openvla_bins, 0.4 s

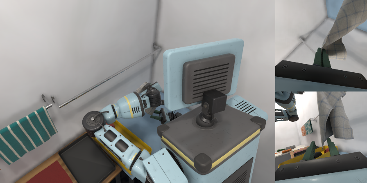R 97 155 1180, -92 -21 -32, -9 -70 71, 38. L 74 -36 1053, -4 -34 94, -82 54 16, 2. Base. Camera 1099, 2 -72 -70

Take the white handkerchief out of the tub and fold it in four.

128 128 128 128 128 128 60 128 128 128 128 128 128 8 128 128 128
